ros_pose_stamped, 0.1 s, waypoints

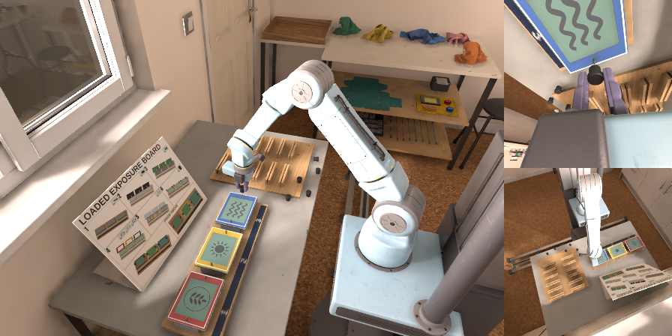R 539 -116 839, 0 0 -100, 98 -18 0, 20. Base. Camera 244 689 1665, 24 -72 -65, -95 -30 -1
pose: {position: {x: 0.5389, y: -0.1157, z: 0.8392}, orientation: {x: -0.767, y: -0.641, z: -0.002, w: 0.000}}
gripper: {position: 0.0202}
base: {forward: 0.0000, left: 0.0000, turn_left: 0.000}

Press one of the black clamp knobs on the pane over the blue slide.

pose: {position: {x: 0.5386, y: -0.1166, z: 0.8305}, orientation: {x: -0.770, y: -0.638, z: -0.002, w: 0.000}}
gripper: {position: 0.0000}
base: {forward: 0.0000, left: 0.0006, turn_left: 0.000}
